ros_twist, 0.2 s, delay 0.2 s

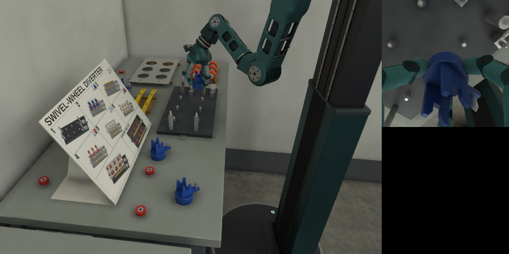R 331 -249 118, 1 1 -100, -100 -9 -1, 43, tips 0 -30 151, 26 15 151, -25 15 151. Base. Camera 377 877 632, -1 -84 -55, -100 1 1

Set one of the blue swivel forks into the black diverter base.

twist: {linear: {x: -0.010, y: -0.013, z: -0.096}, angular: {x: -0.02, y: -0.01, z: -0.08}}
gripper: {position: 0.029}
thumb: {thumb_x: 0.000, thumb_y: 0.000, thumb_z: 0.000}
index: {index_x: 0.000, index_y: 0.000, index_z: 0.000}
middle: {middle_x: 0.000, middle_y: 0.000, middle_z: 0.000}
cmd_vel: {linear: {x: 0.000, y: 0.000}, angular: {z: 0.00}}
